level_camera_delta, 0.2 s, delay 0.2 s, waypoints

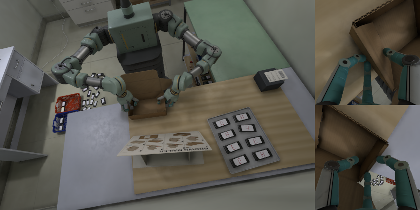R -289 837 405, 0 100 0, -100 0 -9, 50, tips 0 -33 146, 29 17 147, -28 16 147. L -59 898 433, -40 92 -4, -91 -40 -9, 33, tips 0 49 146, 11 -6 147, -11 -7 147. Base. Camera 1785, -12 90 42, 99 13 0

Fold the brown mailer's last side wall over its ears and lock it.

R499509500500500499509i502503501m492506503 L504505500499500512481t500498500i492504498m509505497 B500500500
